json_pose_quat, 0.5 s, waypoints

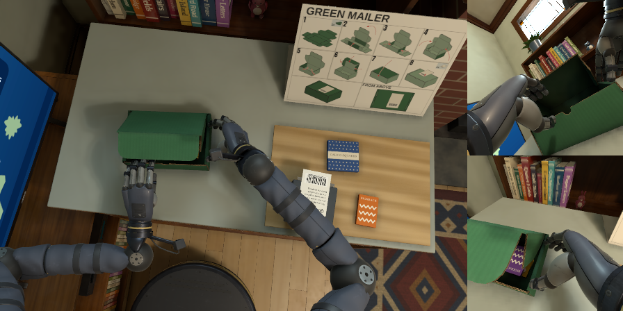R 619 -34 242, -4 58 -81, 100 4 -3, 83, tips 17 -2 125, 23 96 126, 4 96 125, -13 96 121, -28 97 106. L 519 110 267, 88 7 -47, -47 -4 -88, 49, tips 15 -15 124, 21 -79 126, 4 -79 125, -13 -80 122, -27 -81 109. Base. Camera 351 -127 1214, 24 3 -97, 11 -99 0
{"right": {"position": [0.619, -0.034, 0.242], "rotation": [0.228, -0.665, -0.682, -0.201], "gripper": 0.083, "thumb": [0.017, -0.002, 0.125], "index": [0.023, 0.096, 0.126], "middle": [0.004, 0.096, 0.125], "ring": [-0.013, 0.096, 0.121], "little": [-0.028, 0.097, 0.106]}, "left": {"position": [0.519, 0.110, 0.267], "rotation": [0.377, -0.631, 0.581, -0.350], "gripper": 0.049, "thumb": [0.015, -0.015, 0.124], "index": [0.021, -0.079, 0.126], "middle": [0.004, -0.079, 0.125], "ring": [-0.013, -0.080, 0.122], "little": [-0.027, -0.081, 0.109]}, "base": [0.000, 0.000, 0.000]}

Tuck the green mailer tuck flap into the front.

{"right": {"position": [0.616, -0.032, 0.231], "rotation": [0.230, -0.670, -0.679, -0.192], "gripper": 0.084, "thumb": [0.013, -0.005, 0.125], "index": [0.019, 0.093, 0.126], "middle": [0.004, 0.095, 0.125], "little": [-0.027, 0.097, 0.106]}, "left": {"position": [0.549, 0.113, 0.290], "rotation": [0.338, -0.654, 0.600, -0.314], "gripper": 0.050, "thumb": [0.015, -0.014, 0.124], "middle": [0.005, -0.079, 0.126], "little": [-0.028, -0.081, 0.109]}}
